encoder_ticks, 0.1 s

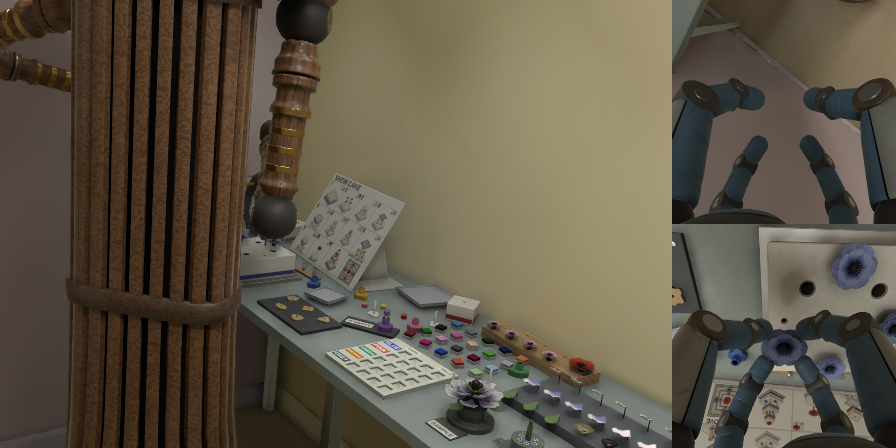R joints 0 -15 -19 129 -5 -114 14, 382 -112 151, 0 0 -100, 100 3 0, 41, tips 0 -30 179, 30 0 179, 0 31 179, -30 0 179. L joints 88 73 -117 122 61 -78 82, 456 424 202, 0 0 -100, -77 -64 0, 60, tips 0 40 179, 40 0 179, 0 -40 178, -39 0 179. Torso joints 585. Base. Camera -1518 -606 709, 96 15 -25, 18 -98 10
2047,1880,1833,3512,1988,748,2211,41,0,-30,179,30,0,179,0,31,179,-30,0,179,3045,2881,714,3440,2737,1165,2981,60,0,40,179,40,0,179,0,-40,178,-39,0,179,585,0,0,2048

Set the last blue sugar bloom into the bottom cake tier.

2047,1871,1837,3491,1988,776,2207,26,0,-26,178,23,0,176,0,26,176,-23,0,176,3045,2881,714,3440,2737,1165,2981,61,0,40,179,39,0,179,0,-40,179,-40,0,179,585,0,0,2048
